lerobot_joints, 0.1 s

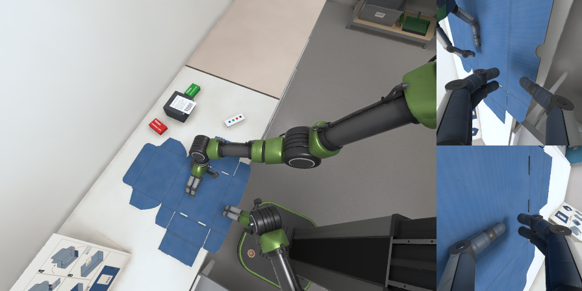R joints -14 18 57 10 -72 -80, 535 17 25, -1 76 -65, -1 65 76, 19, tips 0 -15 143, 12 21 147, -12 21 147. L joints -49 -19 105 -5 -84 49, 350 42 57, 70 2 -71, -72 3 -70, 31, tips 0 25 145, 12 -23 147, -12 -23 147. Torso joints 805. Base. Camera 323 132 903, 21 -37 -91, -90 -43 -4
{"right_j1.pos": -13.9, "right_j2.pos": 17.8, "right_j3.pos": 56.7, "right_j4.pos": 9.9, "right_j5.pos": -72.3, "right_j6.pos": -79.9, "right_grip.pos": 15, "right_thumb_x.pos": 0.0, "right_thumb_y.pos": -15.0, "right_thumb_z.pos": 142.9, "right_index_x.pos": 11.5, "right_index_y.pos": 21.1, "right_index_z.pos": 146.5, "right_middle_x.pos": -11.5, "right_middle_y.pos": 21.1, "right_middle_z.pos": 146.5, "left_j1.pos": -48.7, "left_j2.pos": -19.5, "left_j3.pos": 104.8, "left_j4.pos": -4.7, "left_j5.pos": -84.1, "left_j6.pos": 48.7, "left_grip.pos": 25, "left_thumb_x.pos": 0.0, "left_thumb_y.pos": 24.6, "left_thumb_z.pos": 145.4, "left_index_x.pos": 11.5, "left_index_y.pos": -23.4, "left_index_z.pos": 146.8, "left_middle_x.pos": -11.5, "left_middle_y.pos": -23.4, "left_middle_z.pos": 146.8, "t1.pos": 805.3, "forward.pos": 0.0, "left.pos": 0.0, "turn_left.pos": 0.0}

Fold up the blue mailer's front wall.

{"right_j1.pos": -13.9, "right_j2.pos": 18.0, "right_j3.pos": 55.5, "right_j4.pos": 10.2, "right_j5.pos": -71.6, "right_j6.pos": -80.1, "right_grip.pos": 31, "right_thumb_x.pos": 0.0, "right_thumb_y.pos": -35.5, "right_thumb_z.pos": 147.9, "right_index_x.pos": 11.5, "right_index_y.pos": 21.4, "right_index_z.pos": 146.6, "right_middle_x.pos": -11.5, "right_middle_y.pos": 21.4, "right_middle_z.pos": 146.6, "left_j1.pos": -58.0, "left_j2.pos": -19.8, "left_j3.pos": 101.2, "left_j4.pos": -7.2, "left_j5.pos": -78.8, "left_j6.pos": 65.8, "left_grip.pos": 25, "left_thumb_x.pos": 0.0, "left_thumb_y.pos": 24.9, "left_thumb_z.pos": 145.4, "left_index_x.pos": 11.5, "left_index_y.pos": -23.7, "left_index_z.pos": 146.9, "left_middle_x.pos": -11.5, "left_middle_y.pos": -23.7, "left_middle_z.pos": 146.9, "t1.pos": 804.7, "forward.pos": 0.0, "left.pos": 0.0, "turn_left.pos": 0.0}
